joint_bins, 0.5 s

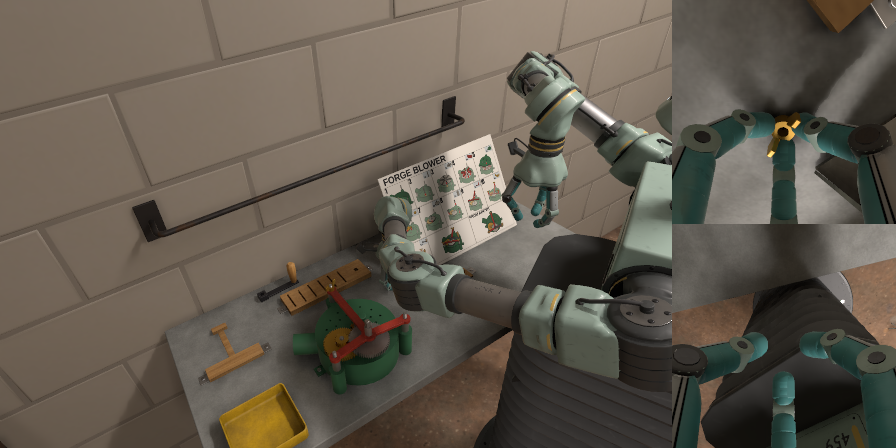R joints 112 24 -70 135 -95 117 55, 264 -81 319, 0 0 -100, -93 -37 0, 29, tips 0 -23 146, 20 11 146, -20 11 146. L joints 75 -1 -87 56 -136 102 -12, 569 -41 14, 0 0 -100, 78 -62 0, 13, tips 0 15 146, 14 -8 146, -10 -6 146. Torso joints 273. Base. Camera 128 725 876, 51 -62 -59, -81 -57 -10

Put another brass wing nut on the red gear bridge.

128 128 128 128 128 128 129 52 128 128 128 128 128 128 128 128 128 134 130 128 134 130 133 129 0 128 128 128 128 128 128 128 128 128 128 128 128 128
